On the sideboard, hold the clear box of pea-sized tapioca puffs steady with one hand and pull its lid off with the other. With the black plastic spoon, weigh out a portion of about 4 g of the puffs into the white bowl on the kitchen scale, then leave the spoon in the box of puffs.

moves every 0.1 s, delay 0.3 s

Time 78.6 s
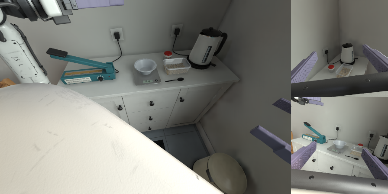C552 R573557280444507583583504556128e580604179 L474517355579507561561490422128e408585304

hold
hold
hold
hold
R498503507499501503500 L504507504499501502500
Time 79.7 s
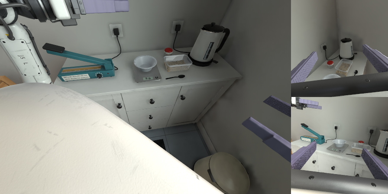C552 R571560288447505585584518552128e576606183 L480524360581515556558493419128e407585304

R492514531494505515500 L523538523498507510500
R495508519496503509500e502500501 L514523514499504506500
Re524491485 L504508504
Re534485477 L500500499
Re535481477 L500499500500500500500
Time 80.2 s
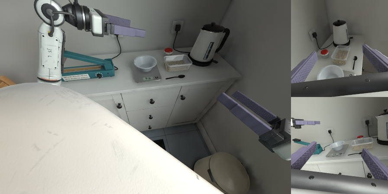C552 R566567305454501589579546540128e571608188 L492546373584533543546498411128e406582307

R500501500e534479480
Re533477482
Re531475485
Re529474488
Re527474490
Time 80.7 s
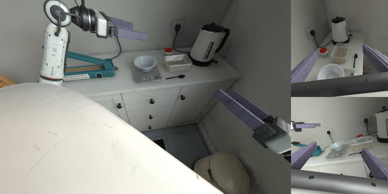C552 R565567306455502589579547539128e589598178 L493546373584533543546498411128e406582307

Re525473492
Re522474495
Re519475496
Re516477498
Re514479499
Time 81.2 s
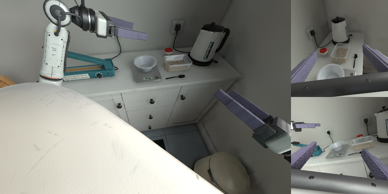C552 R566567306455502589579547539128e604583173 L493546373584533543546498411128e406582307

R499500500e512482500
Re511483499
R498502505499501502460e509487506 L504506504499501502500
R495508518496503508460e509492520 L514522513498505506500
R492513530494505514460e511491532 L522536522498507509500
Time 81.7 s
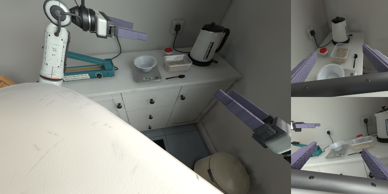C552 R565567306455501589579547539128e611572172 L493546373584533543546498411128e406582307

R490514534493505516500 L525541525497508511500
R491515533493505516460 L525541525497508511500e520489522
R491516533493506515460 L525541525497508511500e527493522
R491516534493506515460 L526541524497508511500e531494522
R491515533493506515460 L525540524497507511500e535493521
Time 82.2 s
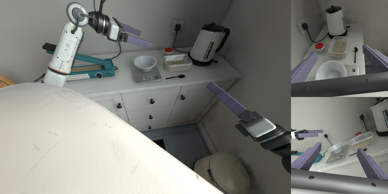C552 R562573318461501592570566529088e616568189 L502561383582547532536500407128e412576316

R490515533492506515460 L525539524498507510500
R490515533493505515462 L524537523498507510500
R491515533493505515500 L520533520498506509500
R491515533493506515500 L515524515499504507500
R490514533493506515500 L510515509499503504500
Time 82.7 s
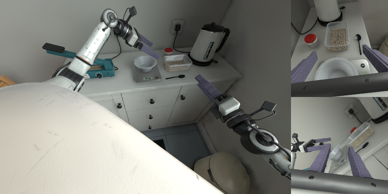C552 R556581337471503596550586512048e612570210 L516583396575564517522500402128e431571328

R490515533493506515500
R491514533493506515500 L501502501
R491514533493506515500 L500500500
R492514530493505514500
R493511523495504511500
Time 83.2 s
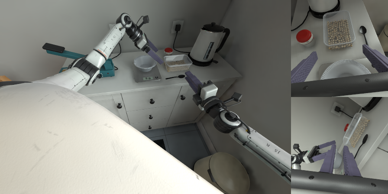C552 R551590356479508598523597497021e601575227 L522592401570571510515499401128e440567331

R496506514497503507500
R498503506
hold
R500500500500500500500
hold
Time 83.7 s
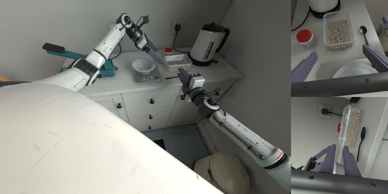C552 R548595368485514598502599487021e592577236 L522592401570571511515500401128e440567331

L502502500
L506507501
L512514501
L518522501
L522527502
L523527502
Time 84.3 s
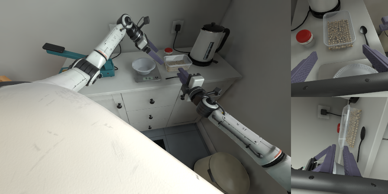C552 R548595368485514598502599487021e592577236 L523595402570571511515500401128e442568331

L521523502
L517520502
R500500501 L514516503
R499502503501499500500 L511512502
R499503505502499501500 L508508501501500500460
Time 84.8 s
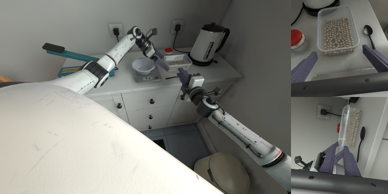C552 R548595368485514598502599487021e592577236 L535608402570571510515499401128e452570330

R499505506 L504504501501499500460
R498505507502499500500 L501501500500500501460
R498505507502499500500
R499506506502500500500 L500499500500500500463
R498505506502499500500
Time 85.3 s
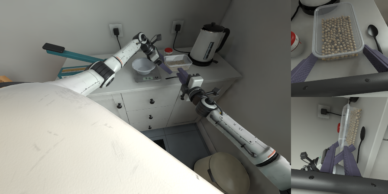C552 R547597371483511598502599489021e588580236 L539613403570571511516500401127e456569330

R498505506502499501500
R499504507502499501500 L500500500
R498505506502500500500 L500500498
R499504506502500500500 L500501492500499500500
R499503505 L499501487500498500500
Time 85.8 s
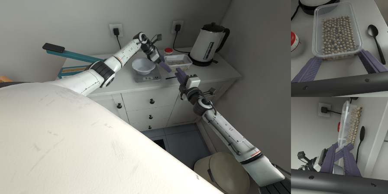C552 R546600374481508598501600492021e580587237 L539613403570571511516500401091e456569330

R499502506501500500500 L499501485500497500500e487517492
R499502508 L500501487
R498501509
R498500510 L500500499499500500500
R499500511
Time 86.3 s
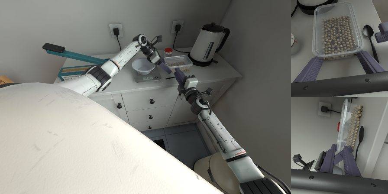C552 R545601378481505598501600495021e571590238 L539613398569571514519501402087e450576327

R498501510
R498500509
R499501506
R500500503
hold
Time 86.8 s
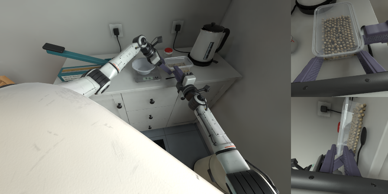C552 R544602383481505598501600495021e563589243 L539613397569571513519500402087e450576327

R500500500500500500479
hold
hold
hold
hold
hold
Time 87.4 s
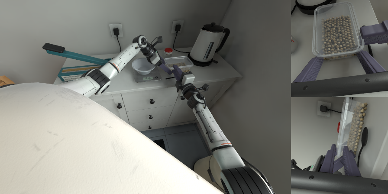C552 R544602384481505598501600495021e562589244 L539613397569571513519500402087e450576327

hold
hold
R500497499
R500493496
R500489495
R498486494
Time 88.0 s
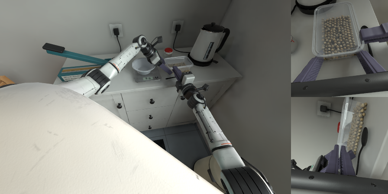C552 R544602384481505598501600495006e563589244 L539613397569571513519500402087e450576327

R497484494
R500491494
R500490497
R500491498
Re510492502
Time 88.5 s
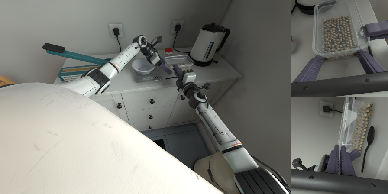C552 R544596382481505598501600495006e573585242 L539613397569571513519500402087e450576327

R500499500
hold
hold
hold
hold
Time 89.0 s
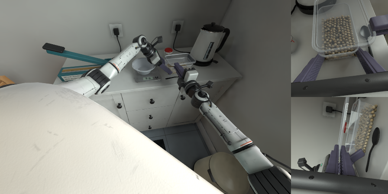C552 R544593381481505598501600495006e577582243 L539612397569571514519500402087e450576327

hold
hold
hold
hold
hold
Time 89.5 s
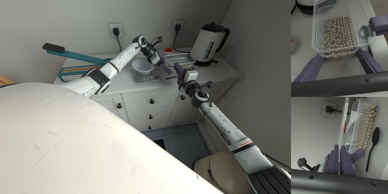C552 R544593381481505598501600495006e577582243 L539612397569571513519500402087e450576327

hold
hold
hold
hold
hold
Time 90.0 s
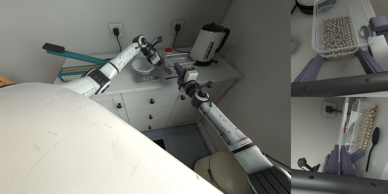C552 R544593381481505598501600495006e577582243 L539612397569571513519500402087e450576327

hold
hold
hold
hold
hold
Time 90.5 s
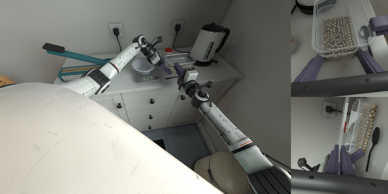C552 R544593381481505598501600495006e577582243 L539612397569571513519500402087e450576327

hold
hold
hold
hold
hold
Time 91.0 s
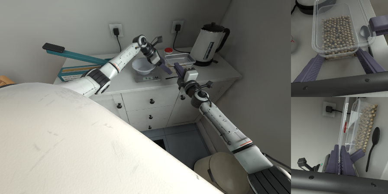C552 R544593381481505598501600495006e577582243 L539612397569571513519500402087e450576327

hold
hold
hold
hold
hold
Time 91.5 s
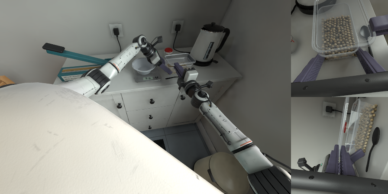C552 R544593381481505598501600495006e577582243 L539612397569571513519500402087e450576327

hold
hold
hold
hold
hold
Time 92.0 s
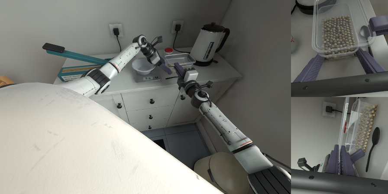C552 R544593381481505598501600495006e577582243 L539612397569571513519500402087e450576327

hold
hold
hold
hold
hold
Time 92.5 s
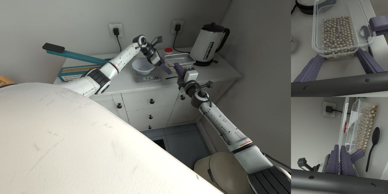C552 R544593381481505598501600495006e577582243 L539612397569571513519500402087e450576327

hold
hold
R505500493 L500501500500500500535
R510499485501501500500
R518498476
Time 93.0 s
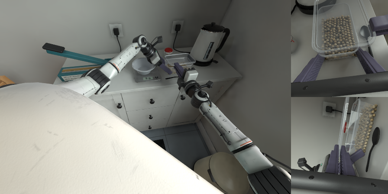C552 R544593381481505598501600495006e577582243 L539612397569571513519500402087e450576327

R525499470502502501500 L500500500
R534500470502502501500
R541500476502502500500
R546502489
R548505500 L499499500
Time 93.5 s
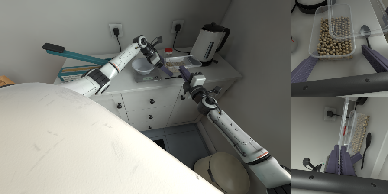C552 R553593369484503599500600497006e589585230 L539613397569571513519500402122e450576327

R549507506 L496493499
R549508507501501500500 L491486498
R546513507 L484475497
R540519506500501500500 L480467494500500500460
R529527504 L483468483500501500460
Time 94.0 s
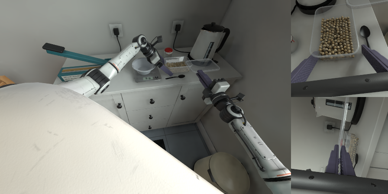C552 R579595367484502599500600498006e588590225 L538610397569571514519500402122e448575327

R518531503 L490477471499502500460
R509528502 L499491463499503501500
R505521502 L507502460499503501500e490513490
R502514501 L508505467500502501460
R501510500499500500520 L506503478500502500460
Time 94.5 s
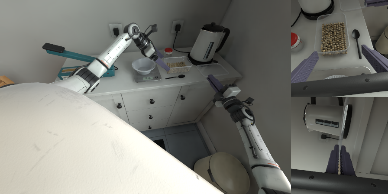C552 R595609369485501599500600499006e579589235 L530596387569571513518500402115e436576326

R500505500 L502501490499501500460
R500502500500500500500 L501501497499501500460
L500500500500501500465
L500500500500500500500
L500500500
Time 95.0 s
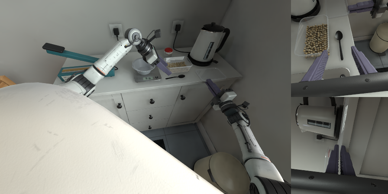C552 R596614369485502599500600498015e578587238 L533598375569572511515500401044e434579323

hold
hold
R502499493 L505508501
R503499485 L509516501
R504499478499500498500 L513522501
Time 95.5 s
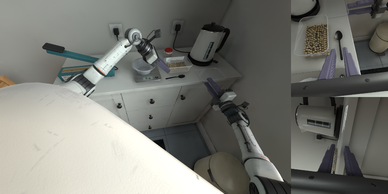C552 R596614369485502599500600498026e578587238 L533598375569572511515500401020e434579323

R504495475498499496540 L514525501500499500500
R503490476495499492540 L511522501
R502487479492498489540 L508517501
R500485480491497487540 L504513501
R501486481491498487540 L502511500
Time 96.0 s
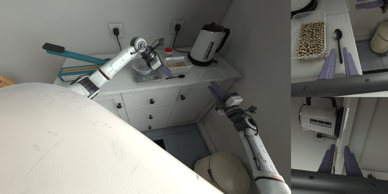C552 R598612358485507599507600494026e587593221 L539609375568572511516500401020e438583321

R501489483492498489540 L501506500
R502493486494498492540
R501498492496499496540
R500501498498500499524
hold
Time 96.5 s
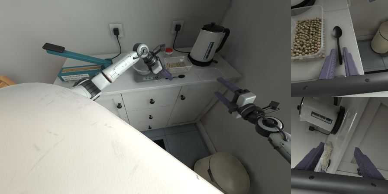C552 R600605348486524596529594480104e611571211 L540613376569572511516500401020e439584321

R500501500 L501501500500500500480
hold
hold
hold
hold
hold
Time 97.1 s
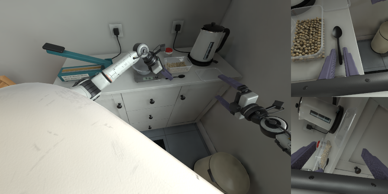C552 R599605348486526596529593479128e613568211 L540613376569572511516500401011e439584321

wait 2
L500493500500500503500
L500483500499500506500
L500468501498500509500
L500459500498500512500e525472520
L499456502498500515500e531465521
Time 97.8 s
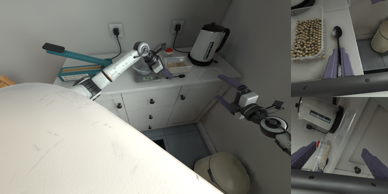C552 R599605348486526596529593479128e613568211 L540610375565575511516500401008e441581323

L496459507498500516500e534459520
L492470515498500517500
L488482522499500518500
L487490527499500519500
L487493529500500518500
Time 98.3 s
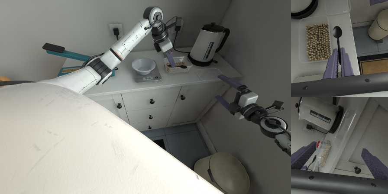C552 R599605348486526596529593479128e613568211 L539589379543590507516501401008e457562333

L488495525500500515500
L490497520501500512500
L495498511501500507500
L499500504
hold
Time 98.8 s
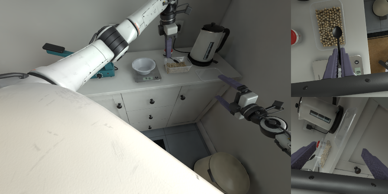C552 R599605348486526596529593479128e613568211 L532585392514599505515503401008e476538333

hold
hold
hold
L500509499501500503500
L502518497502500506500
L505523496502500506500
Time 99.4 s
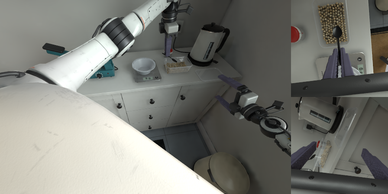C552 R599605348486526596529593479128e612568211 L532585393512599506515504401008e478536332

L507523496503500505500
L509520498504500503500
L513516500503500500500
L515514502501500493500
L516513504499501487500
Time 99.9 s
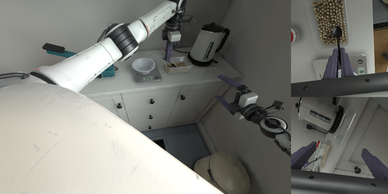C552 R599605348486526596529593479128e613568211 L534595391502599510514510401008e482541330

L516512506497501483500
L518510506496501481500
L517510505497501481500
L515509504498501481500
L509503502500501481500
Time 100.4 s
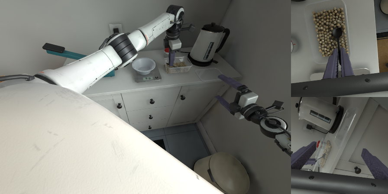C552 R599605348486526596529593479128e613568211 L542602393522597509515506401008e478547331

L502497501502500481500e464537500
L495489502502500484500
L491483503501500488500
L491481503501500493500
L492484502501500496500
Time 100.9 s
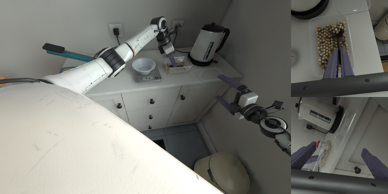C552 R599605348486526596529593479128e613568211 L547604395554584508514500401008e462563332

L495491502
hold
L500500500
hold
hold
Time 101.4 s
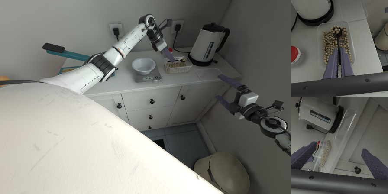C552 R599605348486526596529593479128e613568211 L543596396562578509514500401008e457564332

hold
hold
hold
L493499500
L485497500
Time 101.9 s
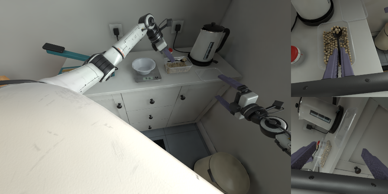C552 R599605348486526596529593479128e613568211 L543596396562578509514500401008e457564332

L475495500
L467494499499500499500
L462494497
L460494496
L459496495
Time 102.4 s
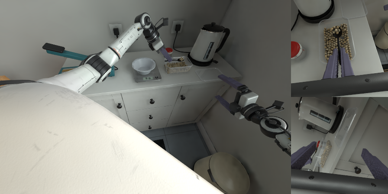C552 R599605348486526596529593479128e613568211 L535594396562577510515500401008e448565332

L459498493
L459499492500500501500e468505491
L459499492
L459499491499501501500
L459499491499501502500
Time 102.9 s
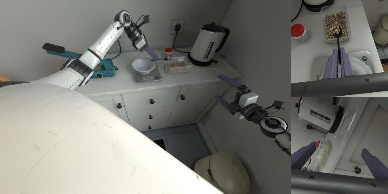C552 R599605348486526596529593479128e613568211 L513592393563577510515500401008e429568329

L464498492499500506500
L470497492498500511500
L479497494497500515500
L487496496497500517500
L492496496497500519500
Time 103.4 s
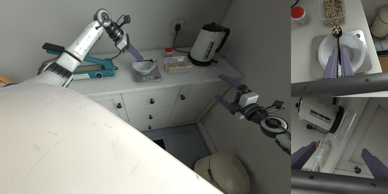C552 R599605348486526596529593479128e613568211 L491591389558581509515500401008e415564325

L494495496497500519500
L495495497497500519500e521478514
L496496497498500519500e519475513
L497496497498500518500e520477511
L498497497497500518500e523477510
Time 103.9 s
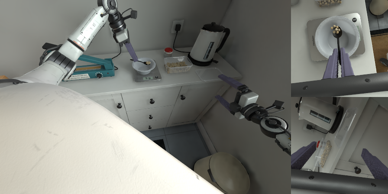C552 R599605348486526596529593479128e613567211 L485589386528596504515499401008e425555332

L498498497497500518500e525477509
L499498497498500518500e526479507
L500499498498500516500e525480505
L500499499498500512500e520484503
L499500499499500507500
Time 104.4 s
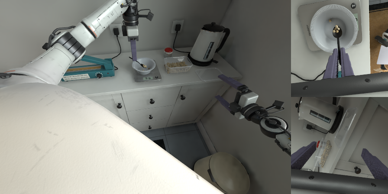C552 R599605348486526596529593479128e613568211 L484587384493600499515500401008e438543337

hold
L500500500
hold
hold
hold
